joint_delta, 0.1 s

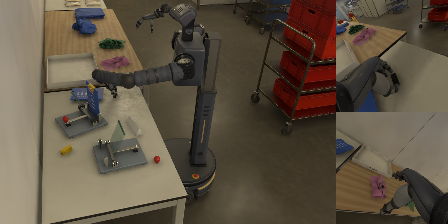R joints 104 124 -68 128 99 -70 7, 321 -480 1123, 26 0 -97, 97 0 26, 96, tips 15 -12 123, 21 106 124, 4 106 125, -13 107 122, -28 104 102. L joints 81 13 -101 61 131 -67 -59, 510 -24 834, -31 6 -95, 17 98 0, 24, tips 15 -20 124, 15 -74 125, 6 -44 74, -10 -40 66, -21 -39 60. Torso joints 653. Base. Camera 271 1880 1986, -6 -82 -56, -100 3 5

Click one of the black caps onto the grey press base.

Rt500500500r500500500 L489496501491494503493495t500497500i500504500m500500500r500500499l500500500
